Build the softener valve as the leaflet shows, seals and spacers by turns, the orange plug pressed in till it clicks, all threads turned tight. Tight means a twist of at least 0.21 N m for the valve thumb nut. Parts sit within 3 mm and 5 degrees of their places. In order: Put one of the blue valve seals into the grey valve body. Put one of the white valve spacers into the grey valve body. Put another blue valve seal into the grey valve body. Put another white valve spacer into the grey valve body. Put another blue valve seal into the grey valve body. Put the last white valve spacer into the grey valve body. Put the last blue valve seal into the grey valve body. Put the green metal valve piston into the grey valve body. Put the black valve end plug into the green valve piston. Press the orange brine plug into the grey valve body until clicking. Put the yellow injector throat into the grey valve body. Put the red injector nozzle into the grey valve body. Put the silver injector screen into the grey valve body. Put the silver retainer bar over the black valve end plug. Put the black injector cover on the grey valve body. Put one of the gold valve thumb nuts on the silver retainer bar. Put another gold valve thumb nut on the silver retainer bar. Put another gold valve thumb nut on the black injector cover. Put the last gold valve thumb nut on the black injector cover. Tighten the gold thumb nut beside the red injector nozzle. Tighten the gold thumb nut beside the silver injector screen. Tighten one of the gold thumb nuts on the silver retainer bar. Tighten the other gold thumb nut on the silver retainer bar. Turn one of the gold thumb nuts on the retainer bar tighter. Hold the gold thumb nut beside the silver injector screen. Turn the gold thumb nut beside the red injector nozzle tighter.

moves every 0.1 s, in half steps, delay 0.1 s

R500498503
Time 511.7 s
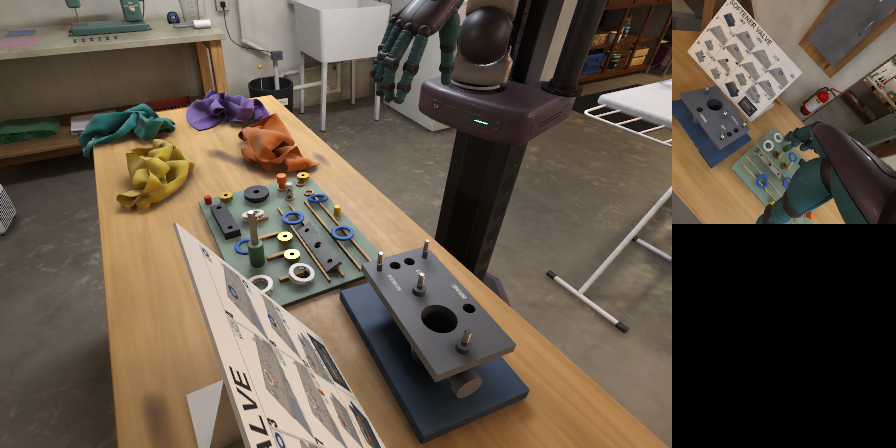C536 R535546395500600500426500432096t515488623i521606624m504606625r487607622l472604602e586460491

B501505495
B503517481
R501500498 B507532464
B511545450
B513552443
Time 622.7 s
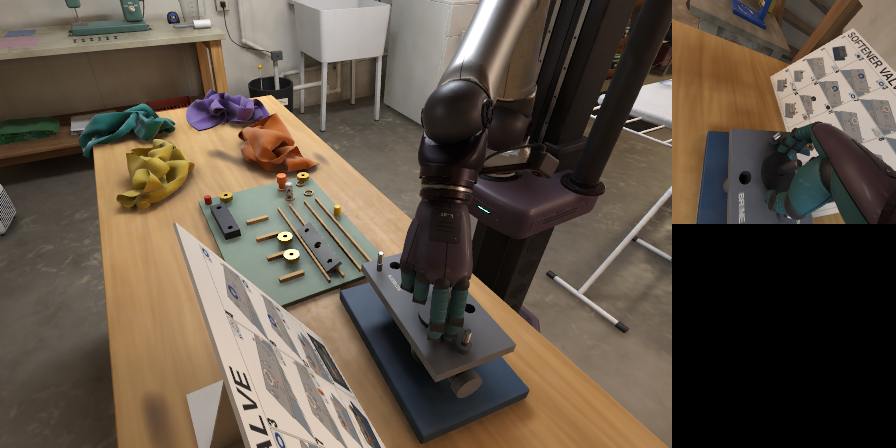C536 R537595331502600501479501402049t515515624i524579626m506579625r490542556l478542551e576508431

Rr501497503l501498505
Rr500499506l500499503
Rr500499504l501499505
Rr500500503l501499504
Rr500500502
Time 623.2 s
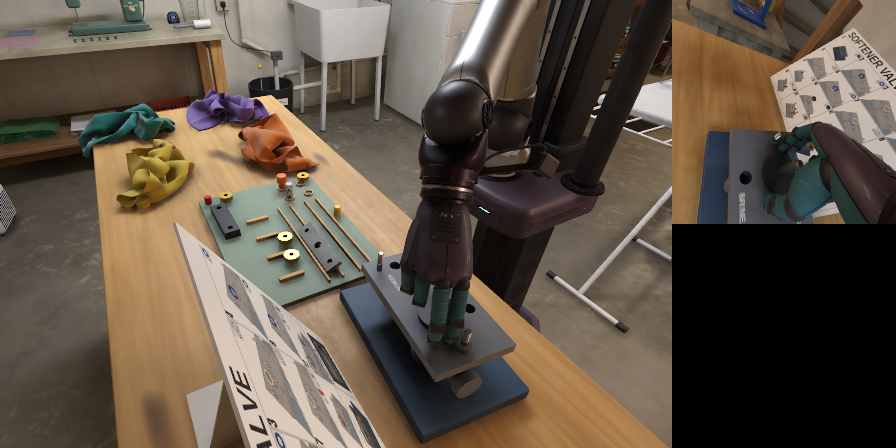C536 R537595331502600501479501402059t515510624i524584626m507584625r490540561l478540555e576508431

Rr500500502l500500502
Rr500500502
Rr500500502l500500501
Rr500500502
hold
hold
R500498504
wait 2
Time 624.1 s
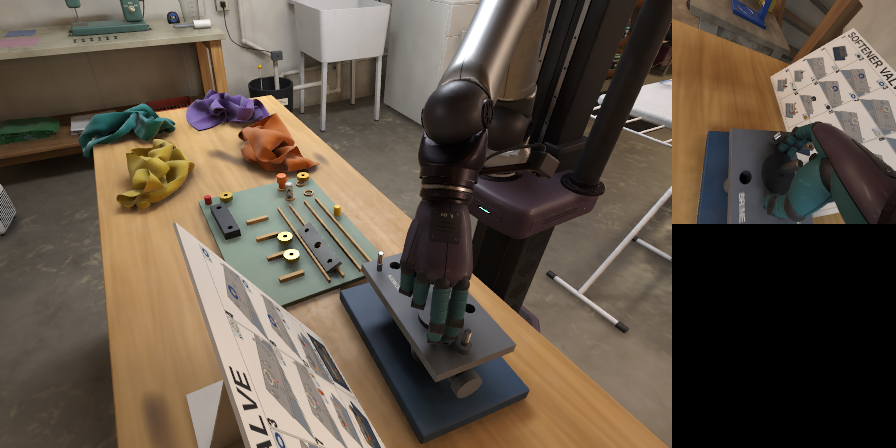C536 R537595332502600501479501402059t515510624i524584626m507584625r490540566l478539559e576508431

hold
R501492503
R501484503
R501478503
R501478503
R501484503
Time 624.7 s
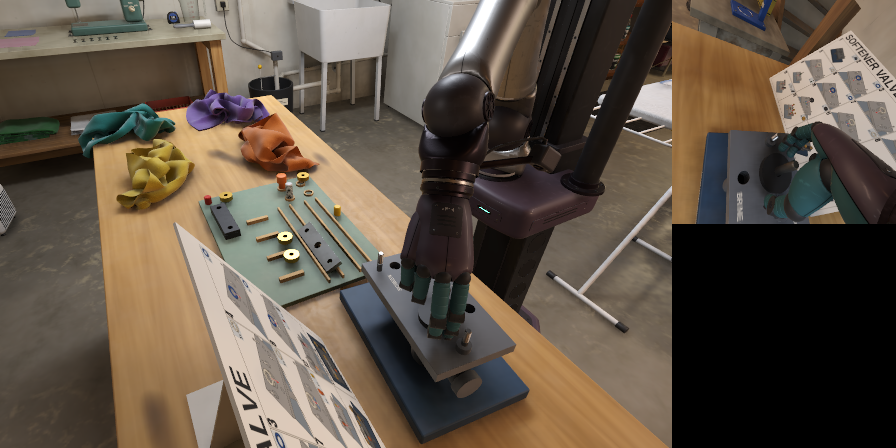C536 R537593332502600501479501402059t515510624i524584626m507584625r490540566l478539559e577507432

hold
hold
hold
Rt500506500i500495500m500494500
Rt500512500i500489500m500488500
Rt500512500i500488500m500488500
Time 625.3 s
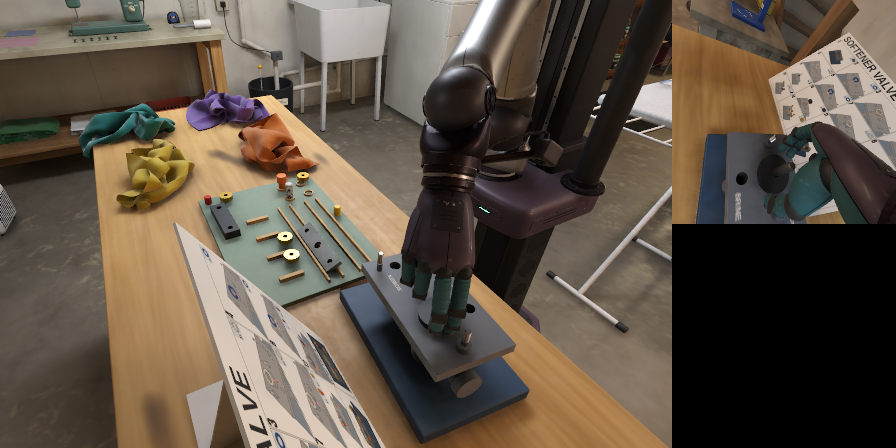C536 R537591332502600501479501402057t515511624i524583626m507583625r490540566l478539559e577507432

Rt500511500i500487500m500488500
Rt500510500i500493500m500495500
Rt500508500i500493500m500495500
Rt500503500m500496500
Ri500497499m500498499
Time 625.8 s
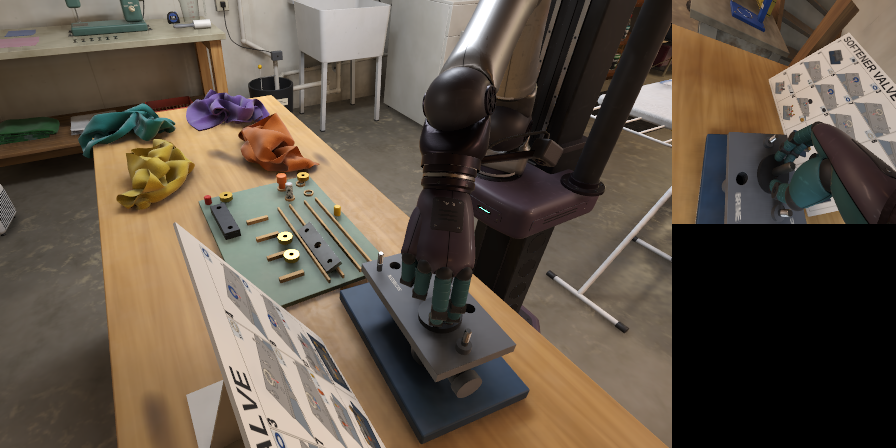C536 R537591332502600501479501402025t515528624i524567626m506568625r490540566l478539559e577507432

Rt501506499i499496499m500496499r500501499l500500499
Rt500502500i500498500m500499500r500501500l501500500
Rt501506498i499497499m500497499r500500499l501500499
R502498501t500498500i500502500m500500501r500500501l500500501
R504498502
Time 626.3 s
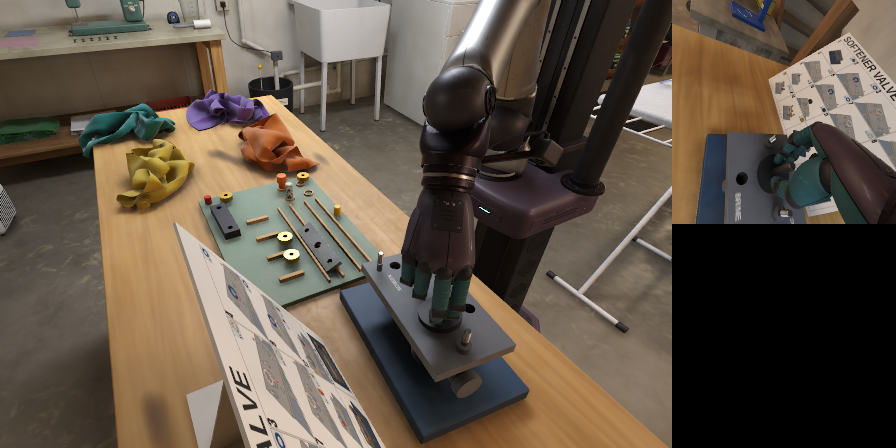C536 R537591332502600501479501402015t515532624i524562625m506563625r490541565l479539559e577507432

R506498501m500501501
hold
R505498503
R504498502
R506498501
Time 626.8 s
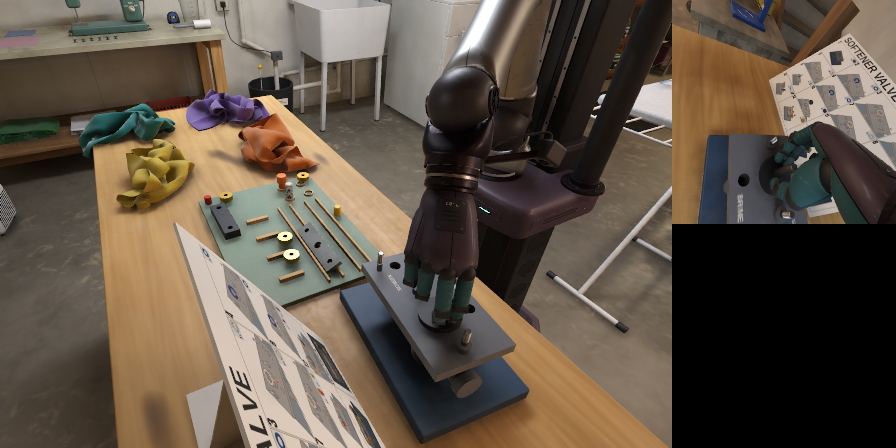C536 R538591331502600501479501402019t515530624i523564625m506564625r490540566l478539560e577507432

hold
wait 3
R501500503
R501502503
R501504503
R501504503
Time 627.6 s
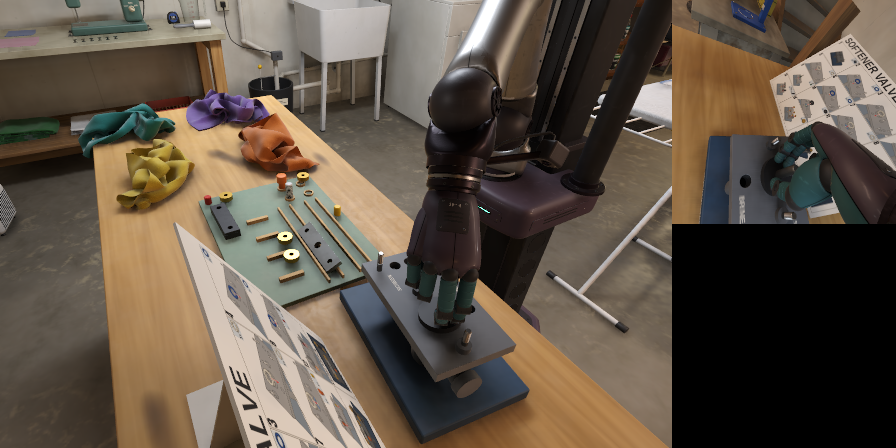C536 R539592331502600501479501402019t515530624i523564625m506564625r490540566l478539560e578507432

R501504503
R501504503
R501506503
R501506503
hold
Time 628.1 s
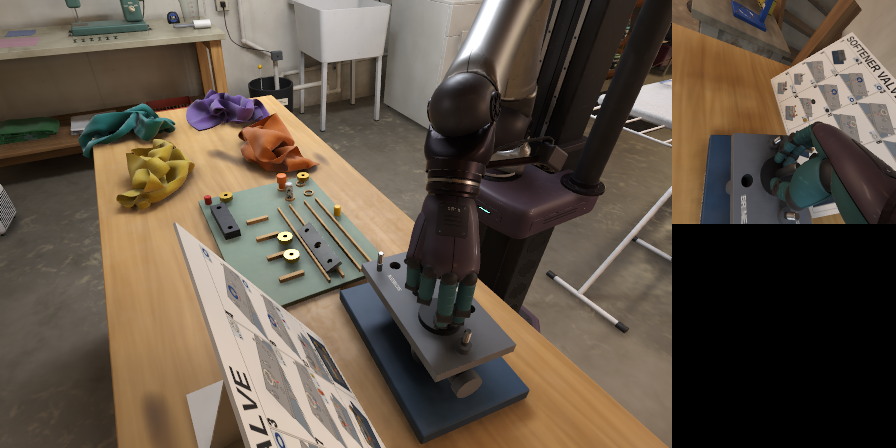C536 R539593331502600501479501402019t515530624i523564625m506564625r490540566l478539560e577507432

hold
R501474503t500494500i500506500m500507500
R498444508i500508500m500509500
R486418527i500505500m500506500
R472416555
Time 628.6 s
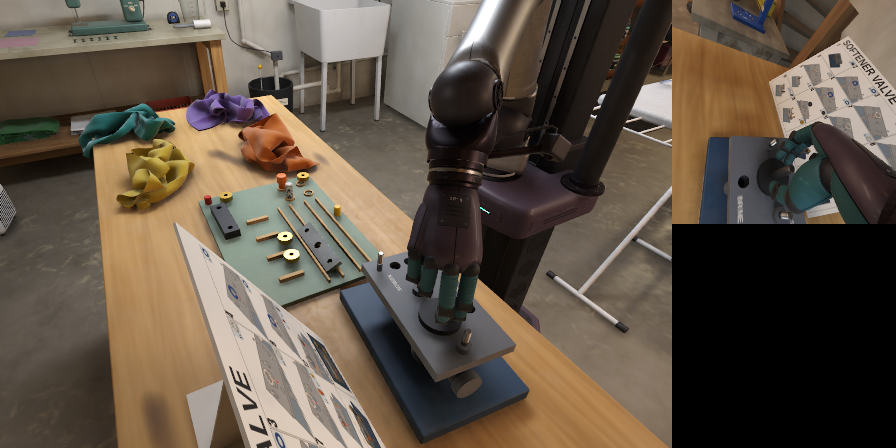C536 R538590331501600501479501402028t515526624i523569625m506569625r490540566l478539560e578507433

R453446584m500499500
R441484603
R436512613
R434522617
R433524619
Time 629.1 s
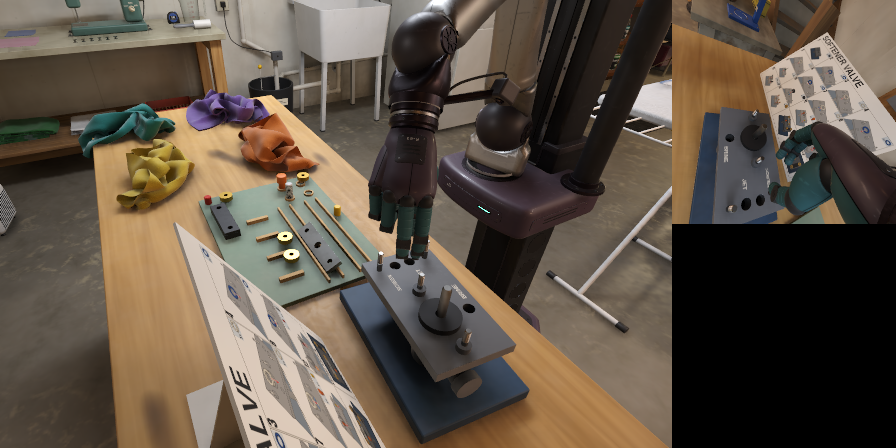C536 R528580349502600500479501402031t515524624i523570625m506570625r490540566l478539560e580503444

R433524619
R434524617
R434524617
R434526617499500502500
R434526617
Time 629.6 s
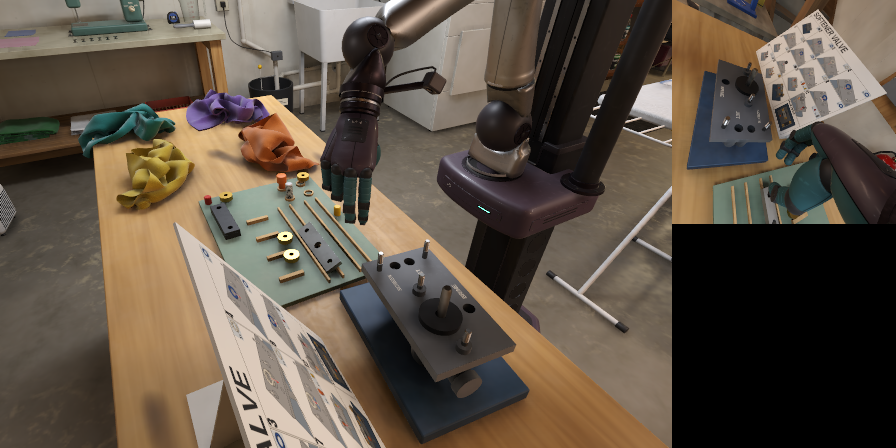C536 R512587377501600500479501402031t515524624i523570625m506570625r490540566l478539560e580502451

R434526617e479504505
R434524617
R434524617
R434524617
R434526617
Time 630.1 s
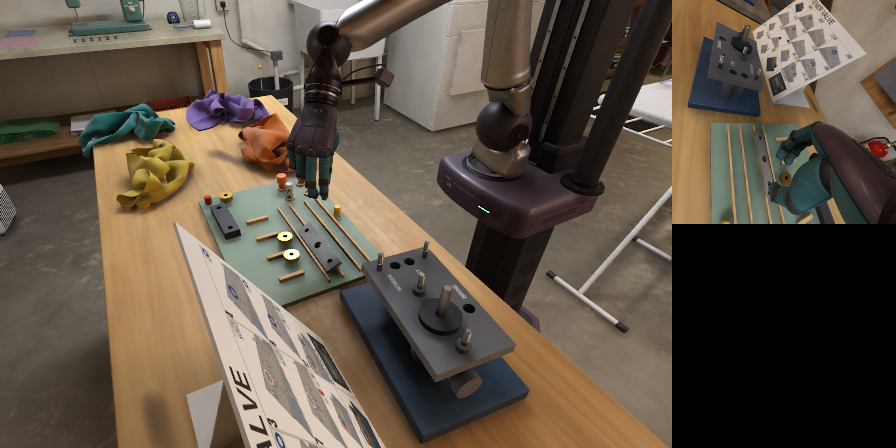C536 R498592400501600500479500402031t515524624i523570625m506570625r490540566l478539560e575503454

R434526617
R434526617
R437524616
R440524609
R446524598
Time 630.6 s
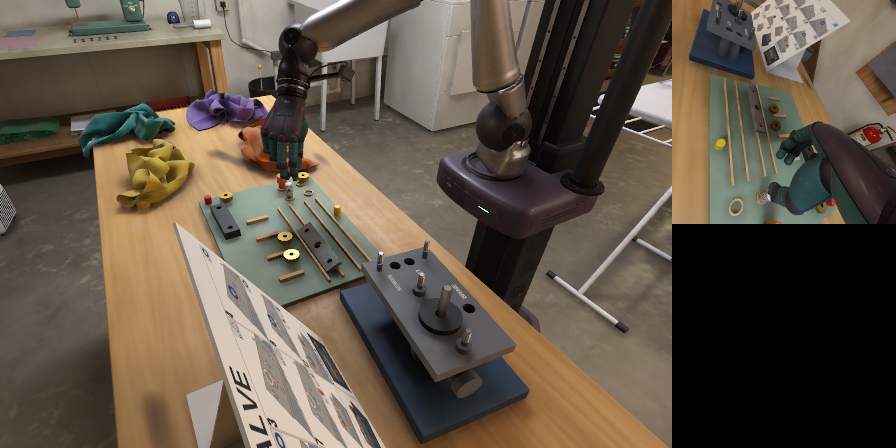C536 R482598428501600500479500402031t515524624i523570625m506570625r490540566l478539560e563507457

R458528575501500503500
R470528554
R485520530
R495508513500500500500
hold
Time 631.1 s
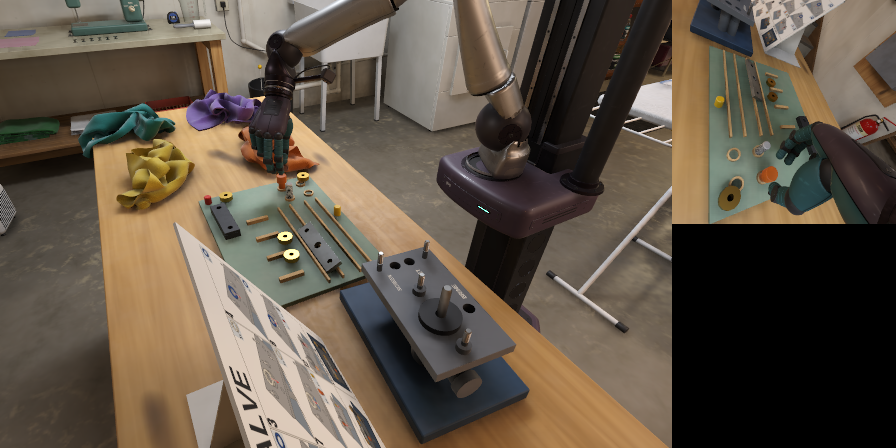C536 R474604442500600500479500402031t515524624i523570625m506570625r490540566l478539560e553511461

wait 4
R501500498
hold
hold
hold
R503514499
R501528498
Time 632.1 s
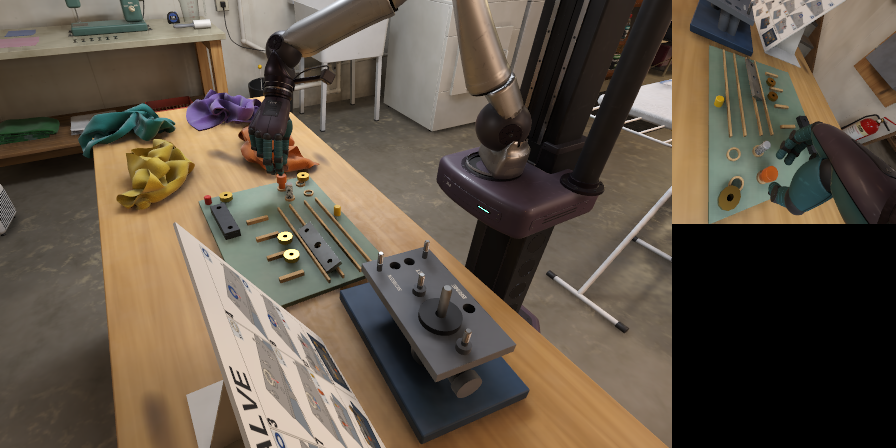C536 R474604442500600500479500402031t515524624i523570625m506570625r490540566l478539560e553512461

R501534498
R503528499
R502518501
hold
R502500501
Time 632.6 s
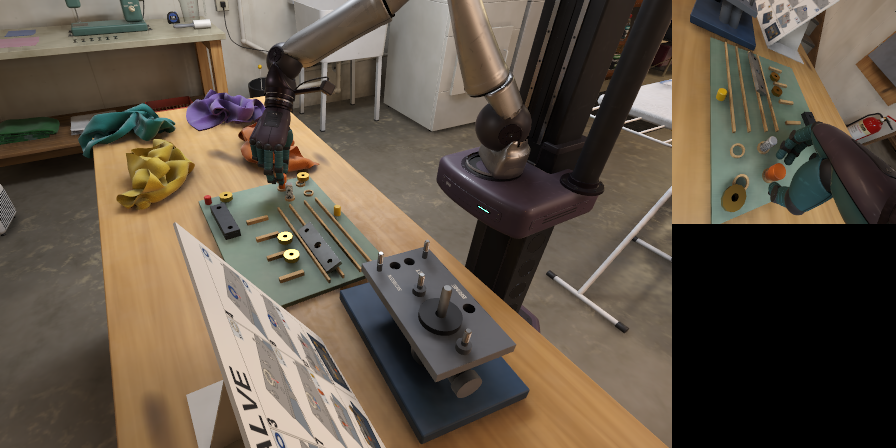C536 R474610441500600500479500402031t515524624i523570625m506570625r490540566l478539560e551513462

hold
hold
Rt500504500i500496500m500495500
hold
Ri500496500m500495500
Rt500503500i500496500m500495500
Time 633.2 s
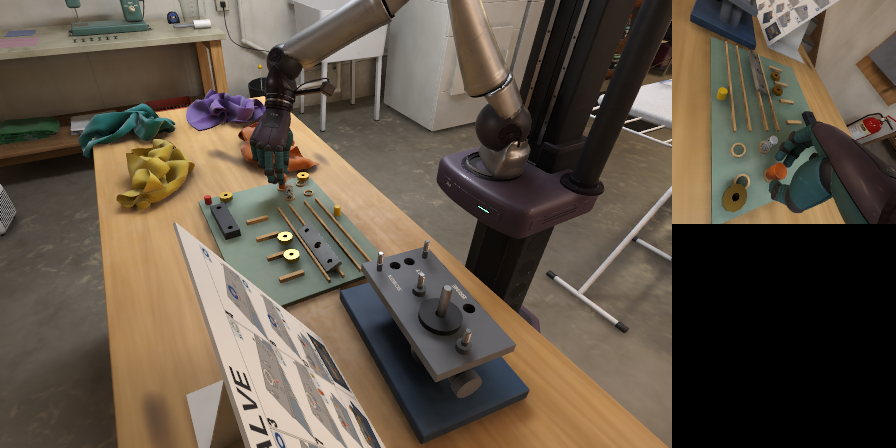C536 R474610442500600500479500402025t515527624i523567625m506566625r490540566l478539560e551513462

Rt500503500i500496500m500495500
Rt500503500i500496500m500495500
Rt500503500i500496500m500495500
Rt500499500i500496500m500501500
hold
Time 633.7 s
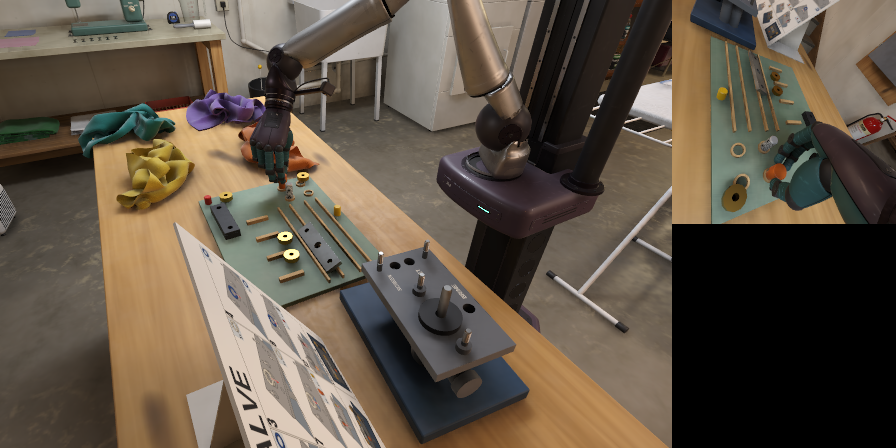C536 R474610442500600500479500402017t515529624i524562625m507560626r490540566l478539560e551513462

Rt500505499i500499500m500497499r500500499l501500499
Rt501511498i499498499m500494498r500500497l501500497
Rt500508499i500499499m500495499
Ri499497499r500500497l500500497
Rt500508498m499495498r500500497l500500498
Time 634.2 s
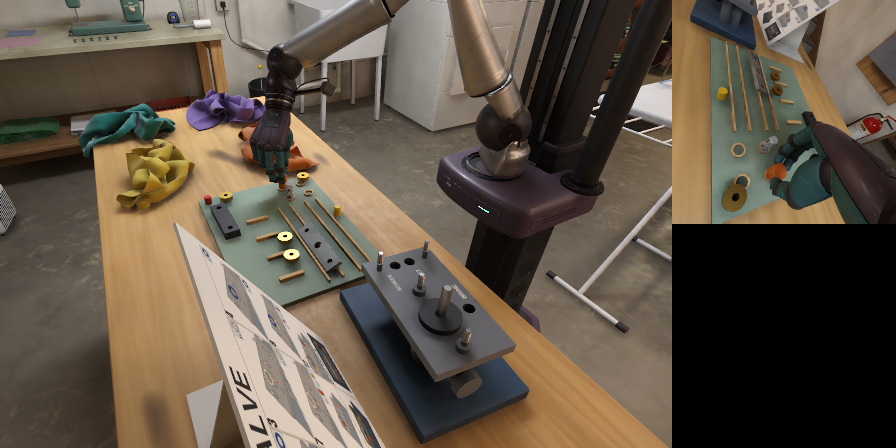C536 R474610442500600500479500402016t515530624i524561625m507560626r490540563l479539557e551513462

Ri499496499r500500497l500500498
Rr500500497l501501498
Rr500500497l501501498
Rl500501498
R503488499r500501497l500500498
R504468496
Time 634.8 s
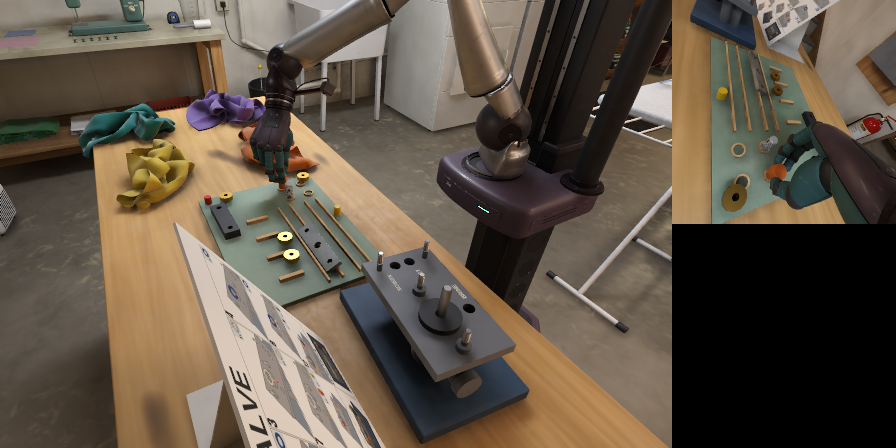C536 R474610442500600500479500402015t515531624i523561625m506560625r490540559l479540554e551513462

R515448479500494500500l500501498
R535438453500484500500
R554442424500476500500r499501499
R567454408500472500500
R574464398500472500500e548478473
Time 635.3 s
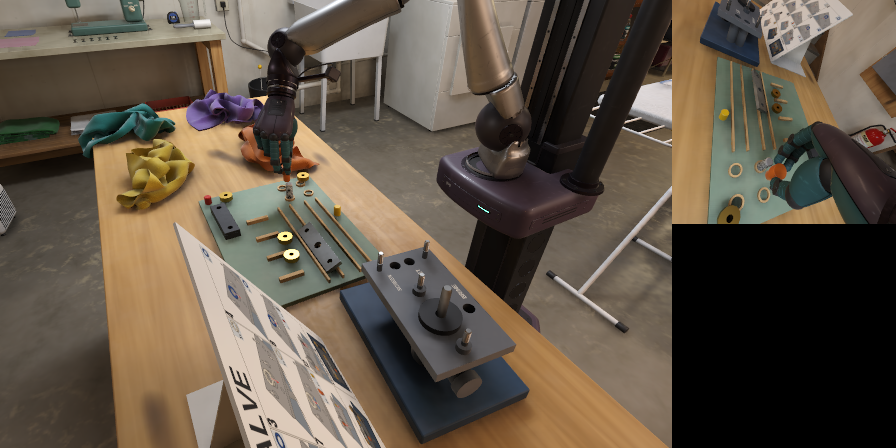C536 R478600434500600500487500401015t515530624i523561625m506560625r490541556l478542551e557509460

R577470398500472500500
R576470395500472500500
R575470397500472500500
R575470397498472499500
R575470397498472499500
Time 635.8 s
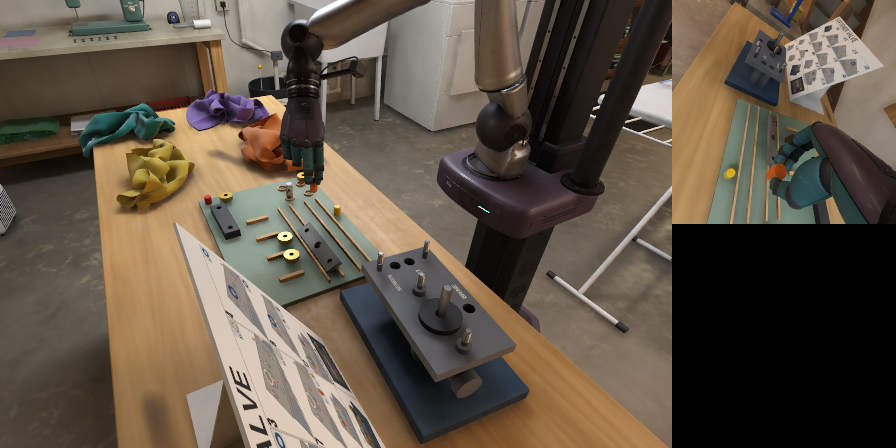C536 R493594413500600500507500400015t515530624i523561625m506560625r490542556l478542551e567505455

R575470397498472499500
R575470397500472500500
R574470398500472500500
R575470397500472500500
R575470397498472499500
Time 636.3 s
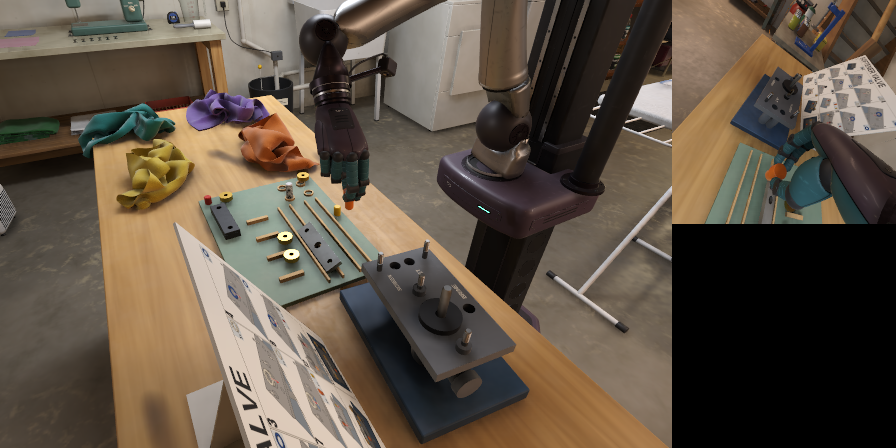C536 R511587388500600500530500405015t515530624i523561625m506560625r490542556l478542551e572504452

R575470397498472499500
R574470398498472499500
R575470397500472500500
R575470397500472500500
R575468397500472500500
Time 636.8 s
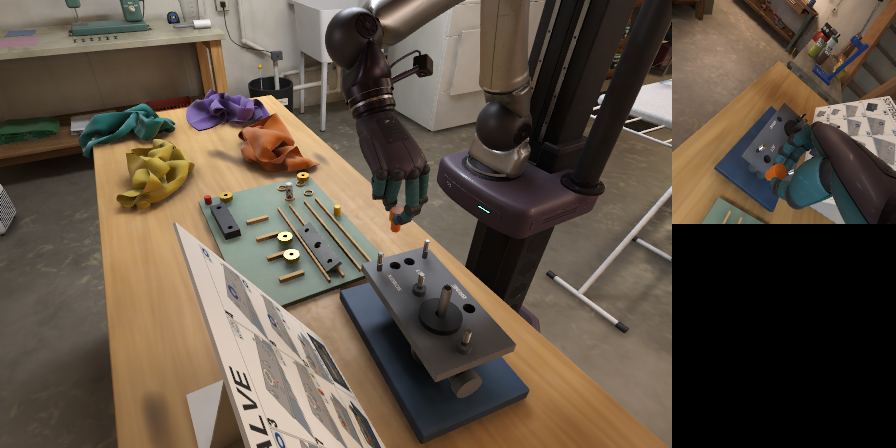C536 R526581366500600500548500413015t515530624i523561625m506560625r490542556l478542551e571505446

R576474399498472499500
R576482399498472499500e484524438
R565504412498472499500t500509497r500501500
R549536435499474502500
R529558461499480502500t500510497i499495498m500494498
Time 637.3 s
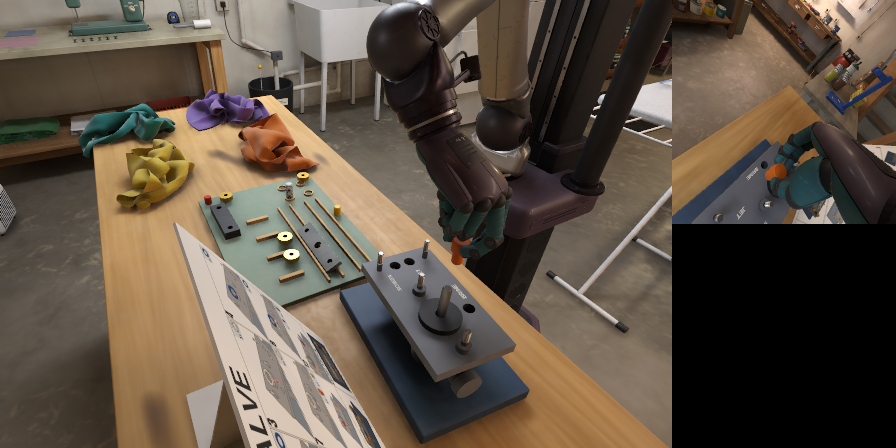C536 R543576343500600500566500425015t515531624i523561625m506560625r490542556l478542551e567510433

R515562483t500511497i499494498m500494497
R506546496498496499500
R501526503t500509498i500496499m500495498
R500508504
hold
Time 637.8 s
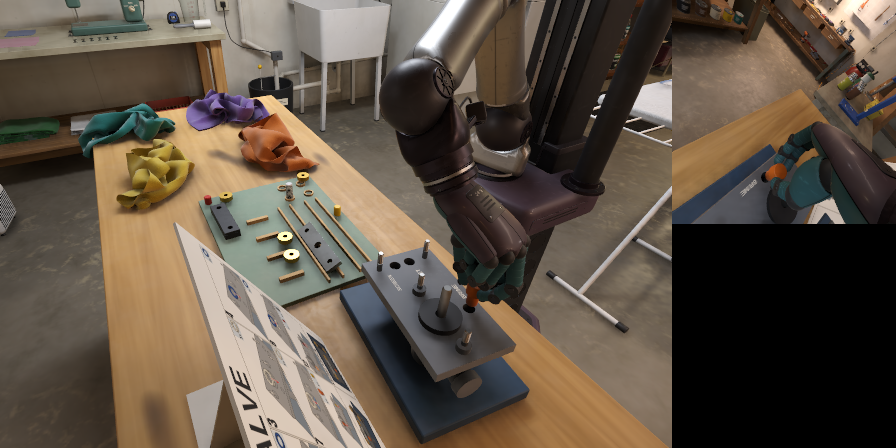C536 R548587335500600500574500433015t515531624i523561625m506560625r490543556l478542551e563514427

hold
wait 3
R500498504
hold
hold
hold
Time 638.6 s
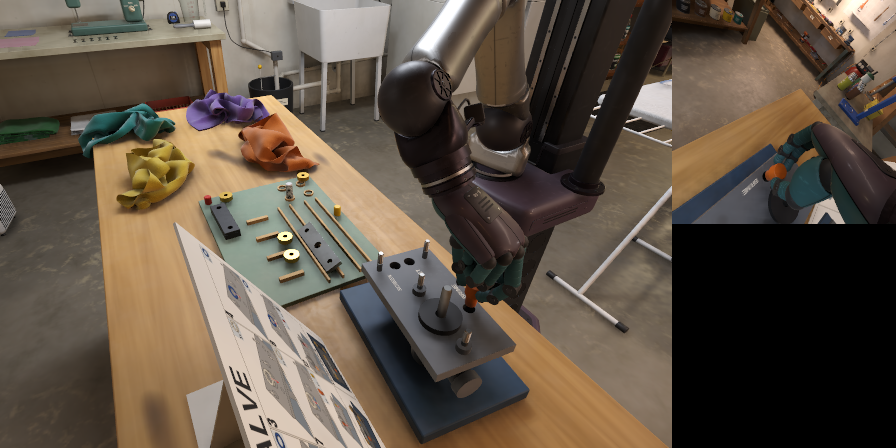C536 R548588336500600500574500433015t515531624i524561625m506560625r490543556l478542551e563514428

R501502503
R502506501
R502512501
R502512501
R501514503
R501512503
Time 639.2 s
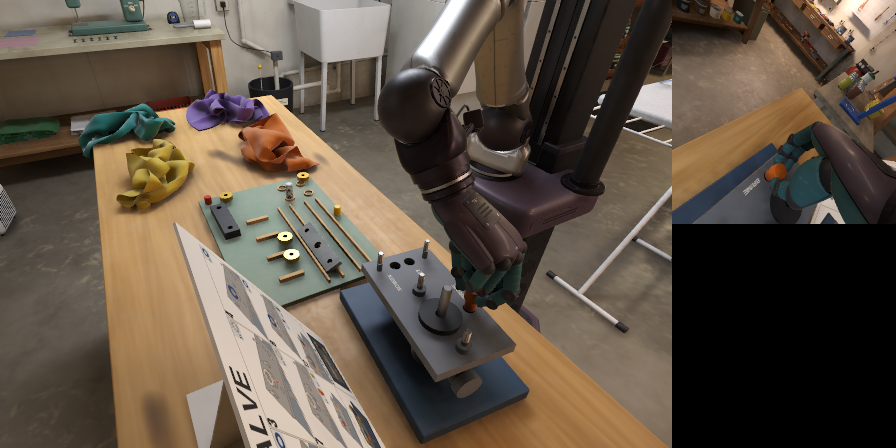C536 R548589336500600500574500433015t515531624i524561625m506560625r490543556l478542551e563514427

hold
R501502503
Rt502510497i499495498
Rt502511497i499494498m500493497
Rt502512496
R501502503t502515495i498493497m500492496
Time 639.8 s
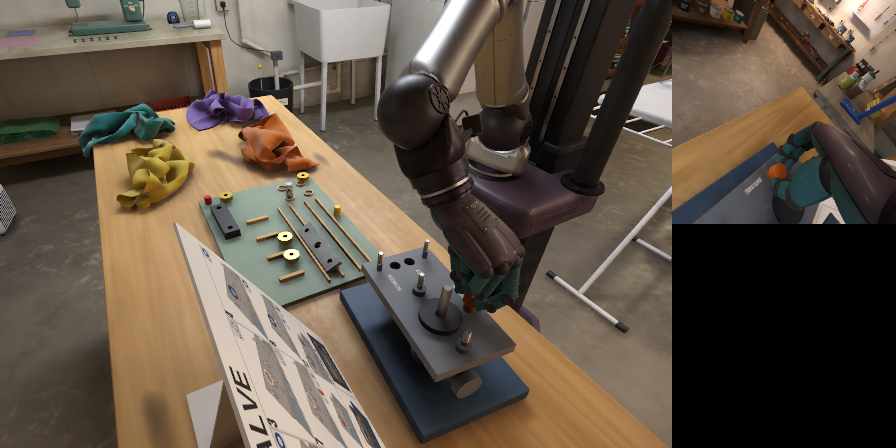C536 R548591336500600500574500433014t515531624i524560625m506560625r490543556l478542551e563514427

R501504503t503526490i498488495m499487494r500500501l500500501
R501508503t504532486i497484494m499484492
R501510503t504533486r500501500
R500514504m498483492l500500499
R500514504
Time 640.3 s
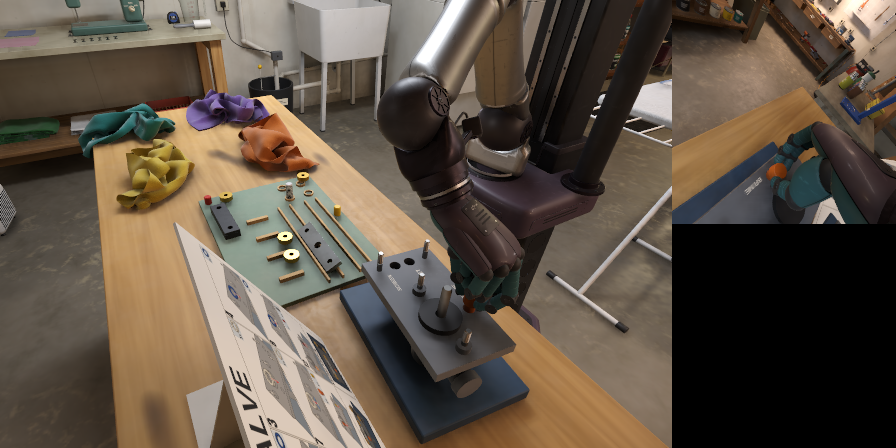C536 R548592335500600500574500433013t516532624i524560625m508559625r490543557l478542552e562514427

R500512504r500500499
R501514503
R499516502
R501518503
R501520503
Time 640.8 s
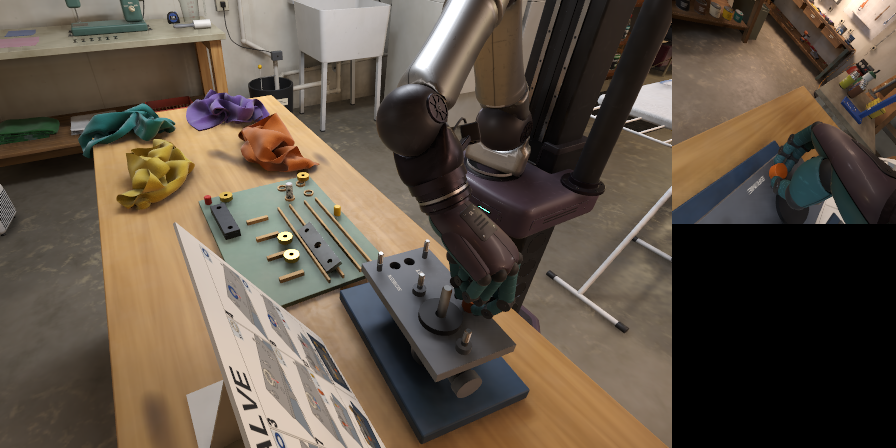C536 R548594336500600500574500433012t515532624i523560625m505559625r490543556l478542551e562515426

R500522504
R501520503
R501522503
R501526503
hold
R500500500500500500500
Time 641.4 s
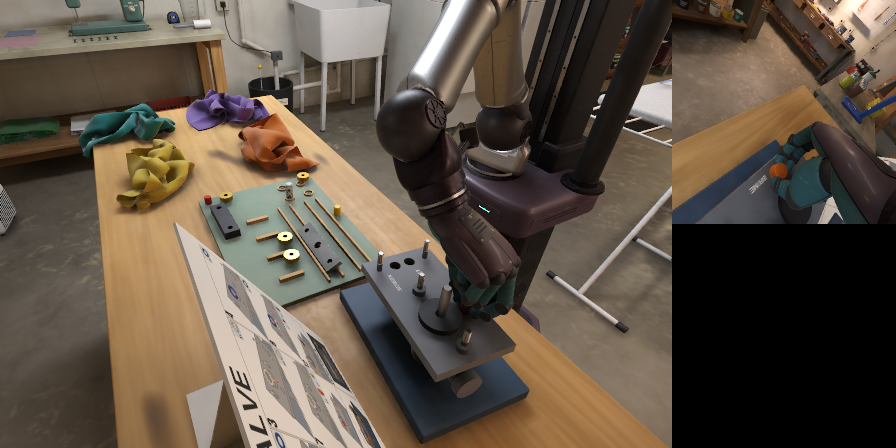C536 R548595336500600499574499433012t515532624i523560625m505558625r490543556l478542551e561515426

R499500502
hold
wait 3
R501502503502500501500
R501500503
R501500503504500502500
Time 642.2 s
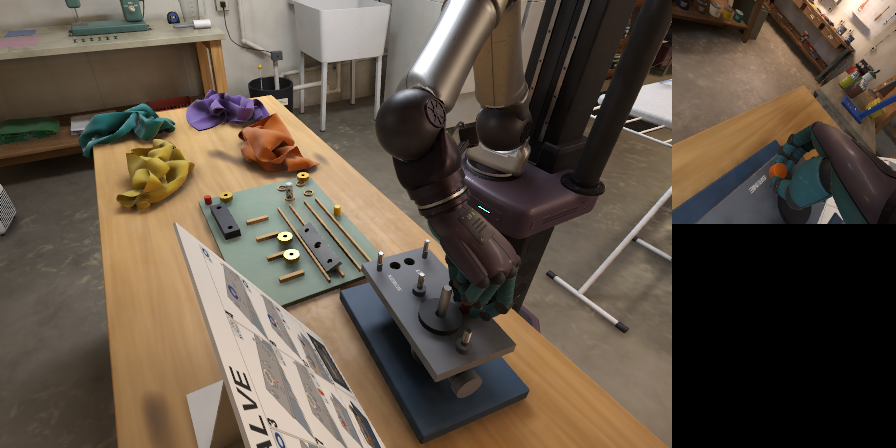C536 R548595336500600500574500433012t516532624i523560625m505558625r490543556l478542551e561515427

hold
R501498503
hold
R501496503
Rt502525490i498488496m500488494
Rt502522491i498489496m501489494
R501496503
hold
Rt502526490i498487495m499486493
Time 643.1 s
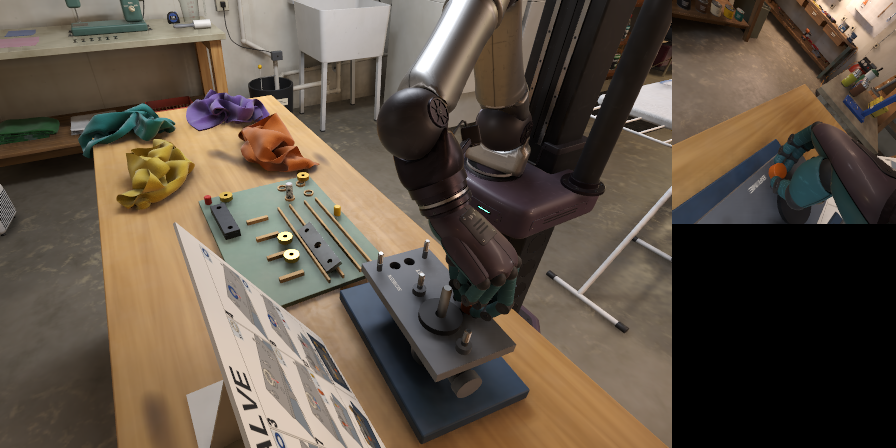C536 R548595335499600501574501433013t516532624i523561625m506559625r490543556l478542551e562515426

Rt502529487i498485494m499485492
Rt503532485i498484493m499483491
Rt502525491i498488496m499487494
Rt500509498i499496499m499495498
Rt500499500i499501500m499501500
Rt500497500i499503500m500503500
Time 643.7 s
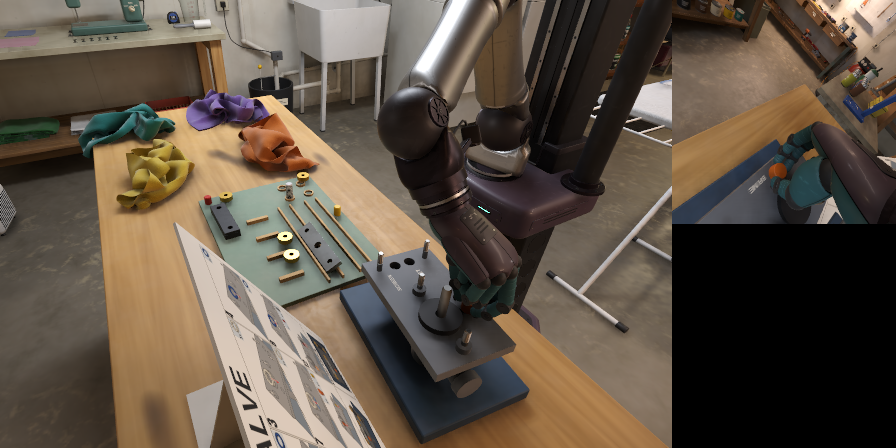C536 R548594336499600501574501433014t515531624i524561625m506559626r490543556l478542551e562515426

Rt500495500i500505500m500505500
Rt500494500i500507500m500508500r500498503l501499504
Rt500497500i500505500r500497504l500499503
Ri500502500m500503500r500498507l501498506
Rl500500503
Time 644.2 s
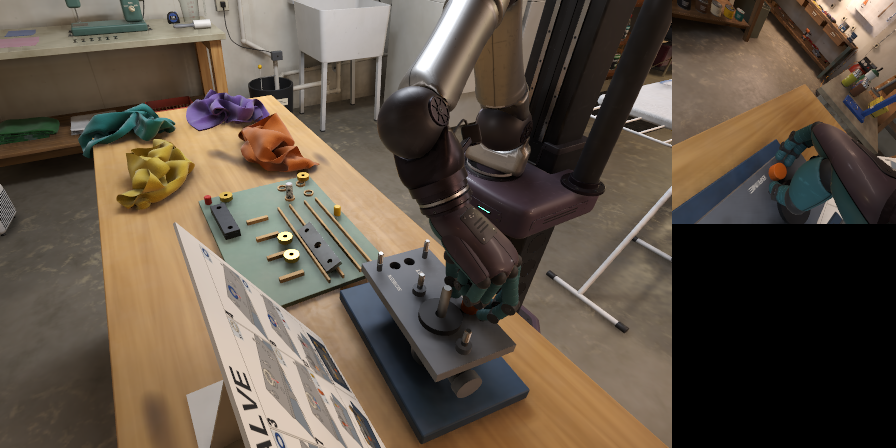C536 R548594336499600501574501433028t515525624i524568625m506568626r490541559l478541554e562515426

Rr500500503l500500503
Rr500500502l500500502
Rr500500502
Rr500500502
Rr500500502l501500501
R501496503
R501484503
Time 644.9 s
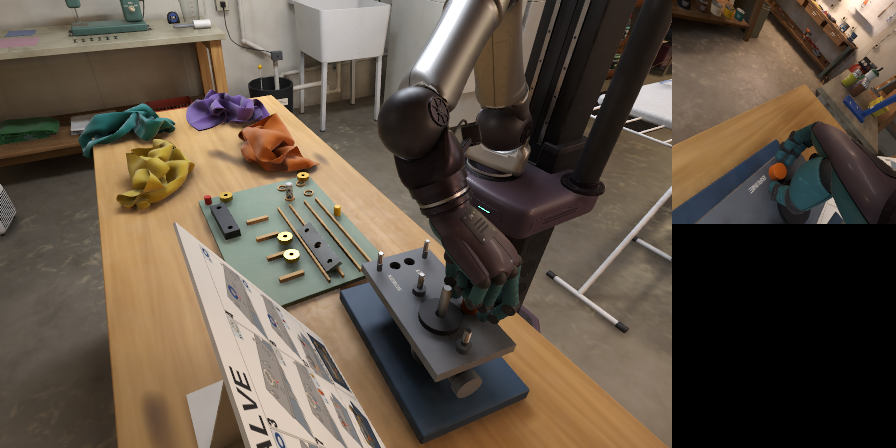C536 R548594336499600501574501433028t515525624i524568625m506568626r490540566l479540559e562515426

R501472503l500499501
R501472503
hold
hold
hold
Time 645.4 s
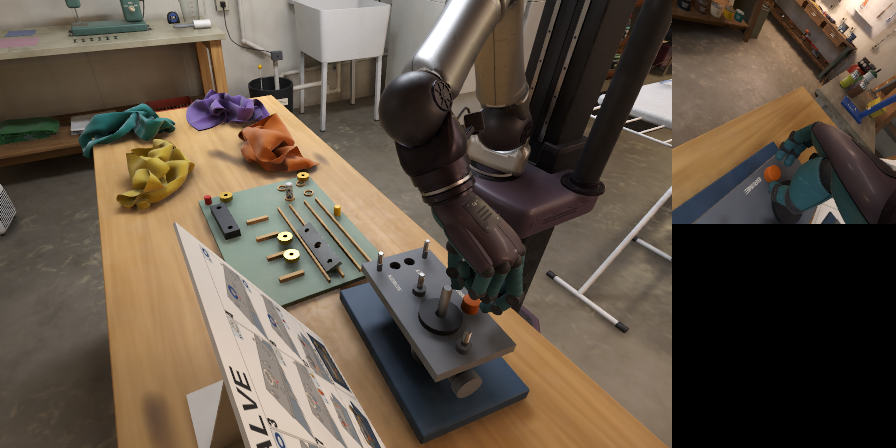C536 R548590336499600501574501433028t515525624i524568625m506568626r490540566l478539560e563514427

R501474503m500499499
R497448510500502500500t500506499i500497499m500496498r500500499l500500499
R485434535500510500500t500502500i500498500m500498500r500500499l501500500
R467442564500518500500t500508498i499496499m500496499l501500499
R454470591500526500500t501515496i499492499m500493498r500500497l501500498
R448498603500528500500t500502500i500499500m500499500r500500501l500501500
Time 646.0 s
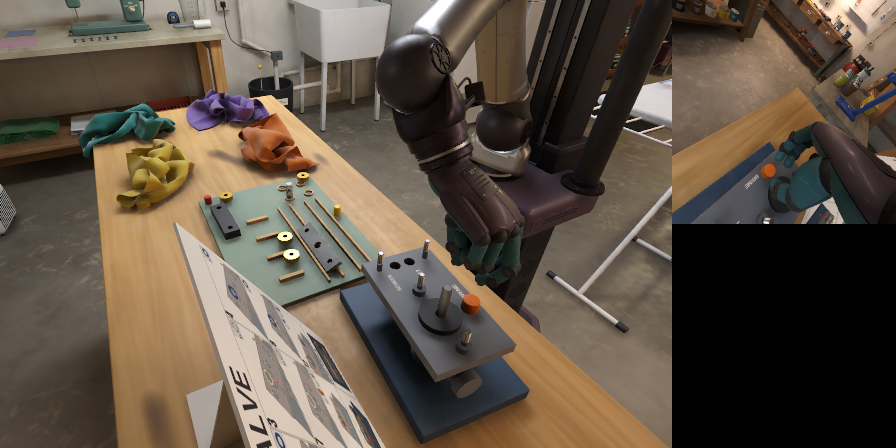C536 R545581340499600501571501429021t515529623i524566625m506565625r490540566l479539559e565511432

R445518609500530500500t501505499i500497499m500497499r500500499l500501499
R444526611500530500500t499490503i501505501m500505502r500500502l500500502
R446526611500530500500
R445526613500530500500
R444526611500532500500
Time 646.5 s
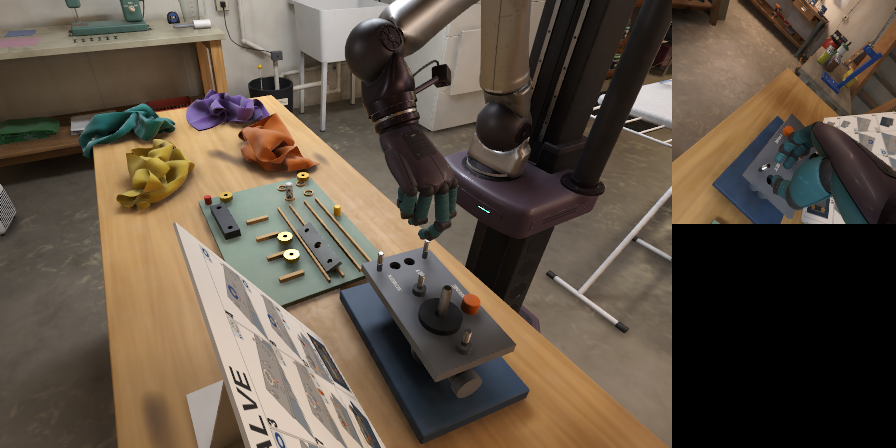C536 R533584364500600501553501415019t515531624i524565625m506565625r490540566l479539559e572505446

R444526611500532500500
R444526611500530500500
R443526612500530500500
R446526611500530500500
R446526611502532501500
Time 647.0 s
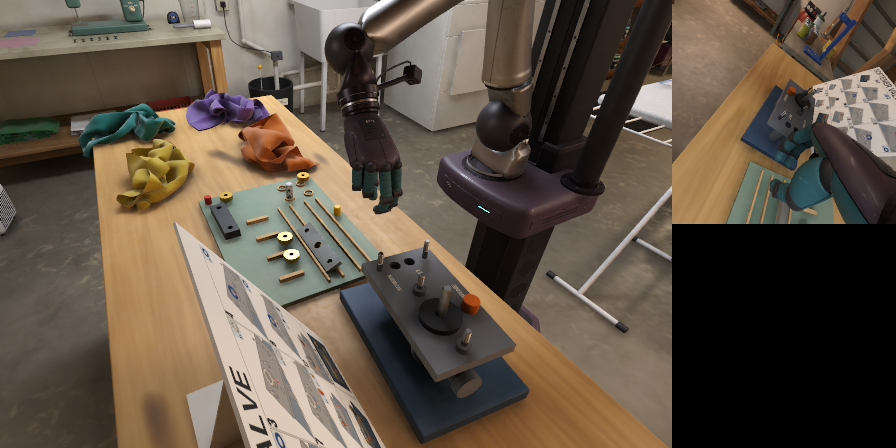C536 R520590388500600500531500405023t515528624i524566625m506566625r490540566l479539560e577502454

R446528611502530501500
R447532605502530501500
R454544591499530502500
R466554572500530500500
R479558545500524500500
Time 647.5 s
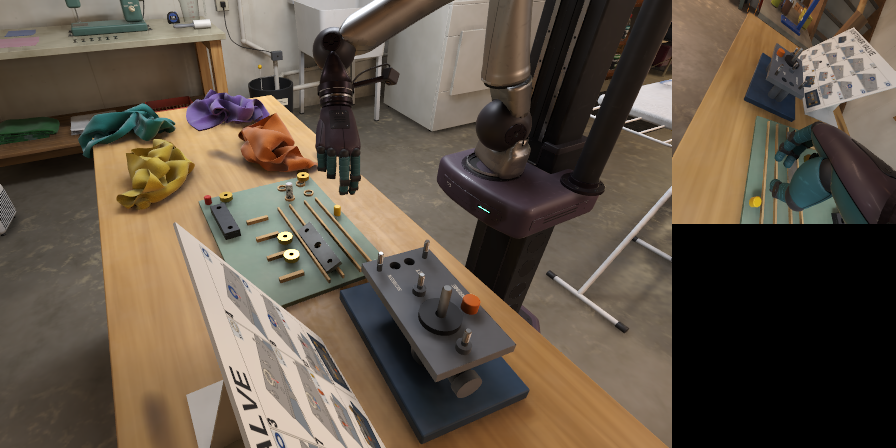C536 R508597412500600501508501400023t515528624i524566625m506566625r490540566l479539560e576502457

R490554524502514501500
R498536508
hold
R502502501
hold
